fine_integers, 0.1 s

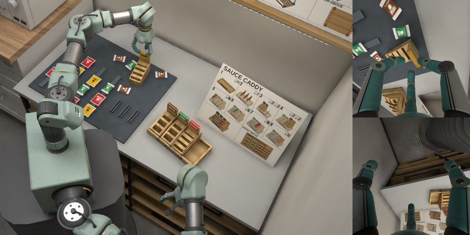R 402 -206 238, 0 0 -100, 0 100 0, 142, tips 0 -82 147, 71 41 147, -71 41 147. L 438 610 153, 0 0 -100, 61 79 0, 31, tips 0 24 147, 20 -12 147, -20 -12 147. Base. Camera 136 -645 1575, 21 51 -84, 96 -25 9
40215,-20612,23787,5,-31396,2,14210,0,-8183,14668,7071,4082,14673,-7070,4080,14674,43770,61021,15262,-10090,-29707,49,3067,0,2357,14652,2033,-1188,14653,-1971,-1164,14681,0,0,0

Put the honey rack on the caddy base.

40235,-20625,23775,6,-31395,3,14210,0,-8180,14669,7067,4080,14675,-7068,4079,14675,43943,60902,12377,-10127,-29815,29,2103,0,1935,14654,1633,-888,14653,-1471,-864,14681,7,-18,-5
